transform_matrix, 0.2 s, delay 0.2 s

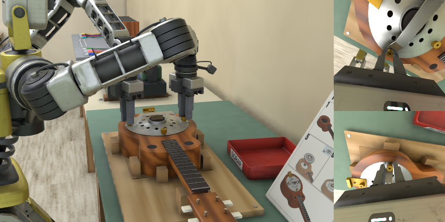R 478 -118 97, 0 0 -100, 9 -100 0, 23. L 305 -73 98, -1 0 -100, 9 -100 0, 23. Base. Camera -145 -1092 485, 47 82 -31, 87 -50 0
right matrix: 0.996 0.094 0.001 0.478 0.094 -0.996 0.000 -0.118 0.001 0.000 -1.000 0.097; gripper: 0.023
left matrix: 0.996 0.091 -0.006 0.305 0.091 -0.996 0.000 -0.073 -0.006 -0.001 -1.000 0.098; gripper: 0.023
base: 0.000 0.000 0.000

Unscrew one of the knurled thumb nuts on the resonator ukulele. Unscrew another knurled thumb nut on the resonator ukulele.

right matrix: 0.733 -0.680 0.002 0.477 -0.680 -0.733 -0.002 -0.122 0.003 0.000 -1.000 0.098
left matrix: 0.731 -0.682 0.000 0.307 -0.682 -0.731 -0.003 -0.069 0.002 0.002 -1.000 0.098
